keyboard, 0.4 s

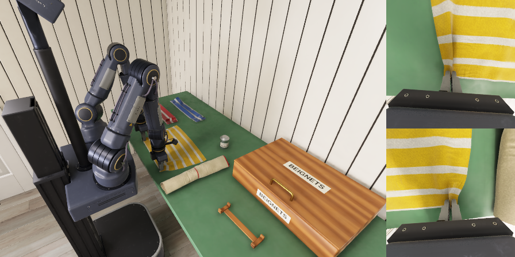R -176 780 819, 0 100 -1, 47 0 -88, 5. L -318 780 1081, 0 100 0, 48 0 -88, 3. Base. Camera 794, 0 55 84, 100 1 0

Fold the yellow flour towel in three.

R> a1 w1 x1 L> d1 s2
